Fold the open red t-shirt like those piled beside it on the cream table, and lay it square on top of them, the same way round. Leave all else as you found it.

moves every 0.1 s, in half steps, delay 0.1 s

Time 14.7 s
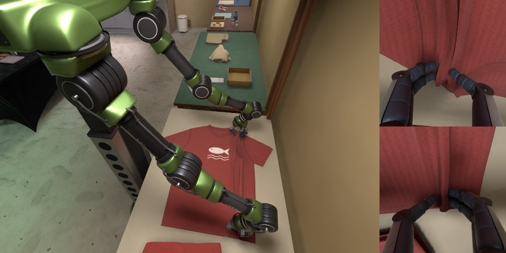C546 R542733304502600500598498482024t500479645i512520646m488520646e486637327 L568733449502600500402502518027t500522644i512478646m488478646e507638451

Rt500492501i500507501m500507501 Lt500507501
Rt500493501i500506501m500506501 Lt500506501i500497500m500498500
Rt500498500i500502500m500502500 Lt500503501i500499500m500501500
Rt500505499i500496499m500496499 Lt500495499i500504499m500505499
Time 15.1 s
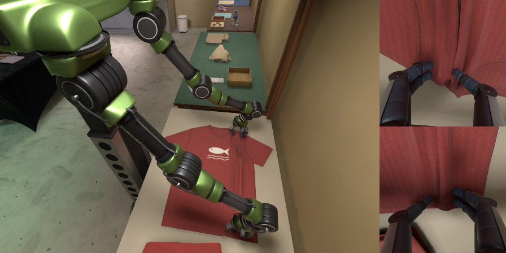C546 R542733304502600500598498482038t500472645i512527647m488527647e486637327 L568733449502600500402502518038t500528645i512473647m488473647e507638451

Rt500512497i500490498m500490498 Lt500488497i500509498m500509498
Rt500518495i500485497m500486497 Lt500483495i500514497m500513497
Rt500519493i500485496m500485496 Lt500483494i500514496m500513496
Rt500514495i500488497m500488497 Lt500488496i500511497m500511497
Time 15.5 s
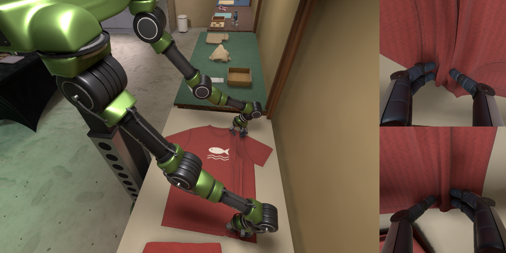C546 R542733304502600500598498482022t500481643i512520645m488520645e486637327 L568733449502600500402502518022t500519643i512480645m488480645e507638451

Rt500505499i500494499m500494499 Lt500496500i500505500m500505500
Rt500498503i500499501m500499501 Lt500502502i500500501m500500501
Rt500496504i500501502m500502502 Lt500504503i500498502m500499502
Rt500496503 Lm500498501
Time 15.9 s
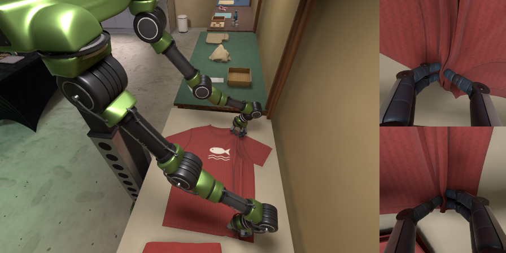C546 R542734304502600500598498482004t500491640i512512644m488512643e486637327 L568733449502600500402502518006t500511641i512488644m488487644e507638451

Rt500495503i500504502m500504502 Lt500505503i500496502m500497502
Rt500492502i500507502m500506502 Lt500507503i500494502m500495502
Rt500491502i500507502m500507502 Lt500507503i500494502m500494502
Rt500491502i500507502m500507502 Lt500507502i500494501
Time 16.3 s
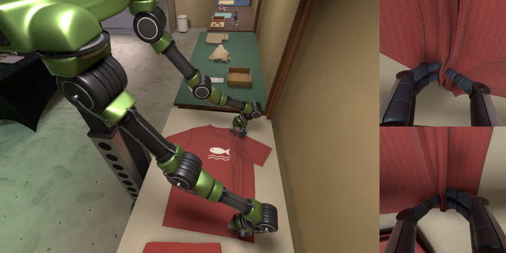C546 R542733304502600500598498482010t500486644i512514645m488514645e486637327 L568733449502600500402502518014t500515644i512485645m488485646e507638451

Rt500493502i500506502m500506502 Lt500506501m500495501
Rt500500501i500500501m500501501 Lt500501500i500500501m500500501
Rt500506499i500496499m500496499 Lt500497500i500502500m500502500
Rt500511497i500492498m500492498 Lt500493498i500506498m500506498
